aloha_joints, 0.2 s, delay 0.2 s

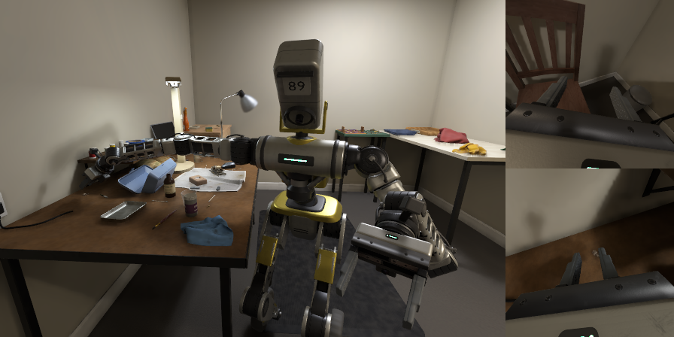R joints 90 98 -100 51 -117 41 45, 243 -898 59, 19 -74 -64, -97 -25 0, 32. L joints 25 36 -8 126 -146 72 17, 530 228 139, 89 -24 -39, -26 -97 0, 80. Torso joints 220. Base. Camera 866 184 424, -88 -39 -28, -41 91 0
[0.437, 0.628, -0.135, 2.203, -2.548, 1.251, 0.292, 0.73, 1.569, 1.719, -1.741, 0.894, -2.040, 0.715, 0.784, 0.29, 0.220, 0.000, 0.000, 0.000]

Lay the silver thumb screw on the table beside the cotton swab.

[0.437, 0.627, -0.135, 2.203, -2.548, 1.251, 0.292, 0.73, 1.523, 1.616, -1.839, 0.682, -1.848, 0.610, 0.699, 0.29, 0.220, 0.000, 0.000, 0.000]
